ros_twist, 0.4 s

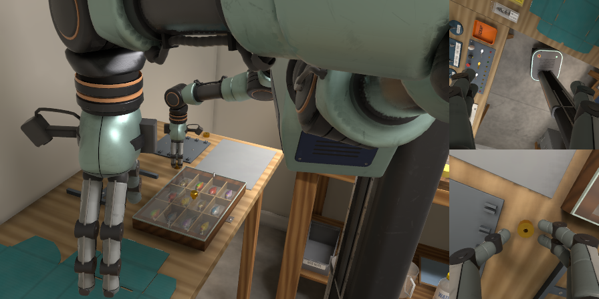R 370 -610 27, 0 0 -100, -8 100 0, 38, tips 0 -28 145, 12 27 147, -12 27 147. L 314 326 461, 0 0 -100, 0 -100 0, 126, tips 0 75 145, 12 -74 147, -12 -74 147. Base. Camera 205 697 763, 0 -89 -46, -100 -4 7

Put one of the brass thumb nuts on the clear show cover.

right_twist: {linear: {x: 0.000, y: 0.002, z: -0.025}, angular: {x: 0.01, y: -0.01, z: -0.01}}
right_gripper: {position: 0.038}
right_thumb: {thumb_x: 0.000, thumb_y: 0.000, thumb_z: 0.000}
right_index: {index_x: 0.000, index_y: 0.000, index_z: 0.000}
right_middle: {middle_x: 0.000, middle_y: 0.000, middle_z: 0.000}
left_twist: {linear: {x: 0.000, y: 0.000, z: 0.000}, angular: {x: 0.00, y: 0.00, z: 0.00}}
left_gripper: {position: 0.126}
left_thumb: {thumb_x: 0.000, thumb_y: 0.000, thumb_z: 0.000}
left_index: {index_x: 0.000, index_y: 0.000, index_z: 0.000}
left_middle: {middle_x: 0.000, middle_y: 0.000, middle_z: 0.000}
cmd_vel: {linear: {x: 0.000, y: 0.000}, angular: {z: 0.000}}
